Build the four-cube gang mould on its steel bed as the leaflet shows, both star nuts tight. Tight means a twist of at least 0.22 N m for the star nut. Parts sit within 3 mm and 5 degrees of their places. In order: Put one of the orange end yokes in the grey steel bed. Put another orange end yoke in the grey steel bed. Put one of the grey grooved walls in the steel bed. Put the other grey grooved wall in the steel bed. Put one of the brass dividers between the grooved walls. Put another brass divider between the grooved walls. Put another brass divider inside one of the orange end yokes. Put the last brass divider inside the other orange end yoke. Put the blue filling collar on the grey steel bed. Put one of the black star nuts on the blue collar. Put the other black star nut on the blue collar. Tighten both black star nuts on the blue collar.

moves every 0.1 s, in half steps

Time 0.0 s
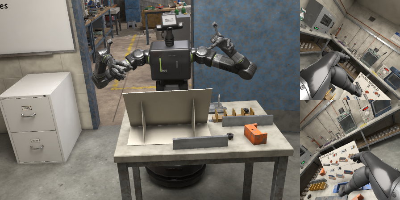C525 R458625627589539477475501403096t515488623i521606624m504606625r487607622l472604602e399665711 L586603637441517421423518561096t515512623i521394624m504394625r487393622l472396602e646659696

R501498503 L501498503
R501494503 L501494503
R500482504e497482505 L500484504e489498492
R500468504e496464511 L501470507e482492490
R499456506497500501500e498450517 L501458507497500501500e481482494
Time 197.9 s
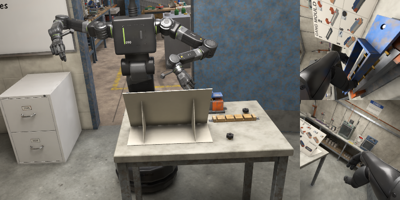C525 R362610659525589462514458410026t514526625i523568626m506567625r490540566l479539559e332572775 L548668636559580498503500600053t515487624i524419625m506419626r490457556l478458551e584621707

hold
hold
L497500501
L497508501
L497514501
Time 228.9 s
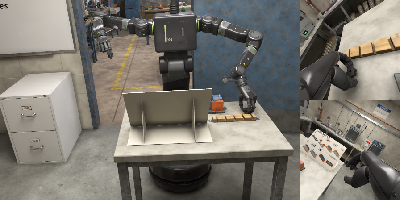C525 R432610658525589462514458410026t514526625i523568626m506567625r490540566l479539559e402572773 L622691618500600500458500591041t515482624i524425626m506425626r490460566l479461560e655610699

Lt500489500i500508500m500507500
Lt500497500i500506500m500506500
Lt500498499i499503499m500503499
Lt501486496i498509498m500508497r500500498l500499498
Lt503473491i498512496m499512495r500500497l501500497
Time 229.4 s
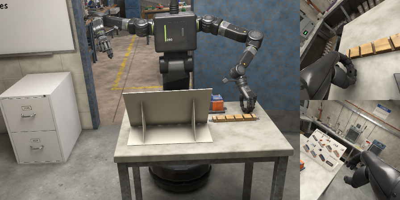C525 R432610658525589462514458410026t514526625i523568626m506567625r490540566l479539559e402572773 L622691618500600500458500591025t515474624i523434625m506434625r490460565l479461559e655610699

Lt503470489i498514495m499513494r500500497l501500497
Lt503470489i498516495m499515494r500500497l501499497
Lr500500497l501500498
Lr500500497l500500498
Lt502472490m500514494r500500497l500500498
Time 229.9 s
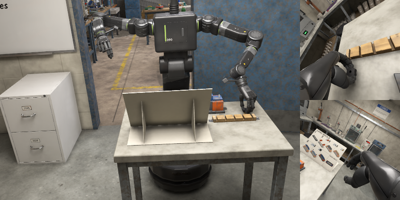C525 R432610658525589462514458410026t514526625i523568626m506567625r490540566l479539559e402572773 L622691618500600500458500591024t515473624i523434625m506435625r490460560l479460554e655610699

Lt502474491i499514496m500513495l500500498
L500496500t502478493i499512497m500511496r500499498l500499498
L500492500t502479494i499511497m500510496l500499498
L501484498t501481495i498510497r500499498
L501472498t501483495m499509497r499499499l500499499
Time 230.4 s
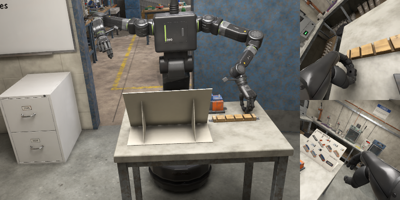C525 R432610658525589462514458410026t514526625i523568626m506567625r490540566l479539559e402572773 L622689618500600500459500591025t515474624i524434625m507434625r490459557l479459552e655610699

L497454501t501483495i499509497m499508497r499499499
L490434506t501482495r499498499
L481416510t502478493i499511497m500510496
L472400514t502475492i498513496m500512495
L462398520501498498500t503474491e506464497
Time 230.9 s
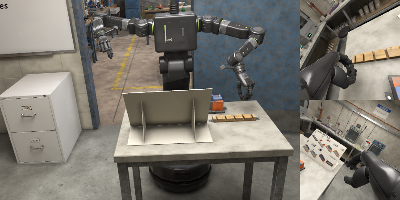C525 R432610658525589462514458410026t514526625i523568626m506567625r490540566l479539559e402572773 L617669620500600500458500591024t515474624i524434625m507434625r490457556l478458551e658604701

L449410527501496498500e500470488
L433434534503496499500e491482479
L415464543502496501500e479500468
L406488547502494501500t502476492e468512458
L403504548502494501500e459520450
